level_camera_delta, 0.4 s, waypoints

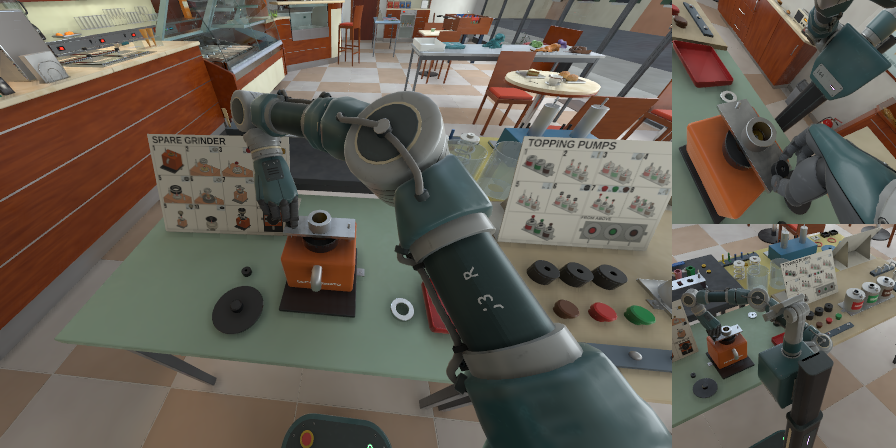R -101 355 359, 1 100 0, 35 -1 -94, 9, tips 15 30 124, 16 65 126, 6 45 63, -10 43 55, -22 42 50. Base. Head 6 46. Camera 555, 0 72 69, 100 0 0

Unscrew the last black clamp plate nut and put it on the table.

R499500500500471500491t499518494i502481493m500500500r500500500l501500500 B500500500
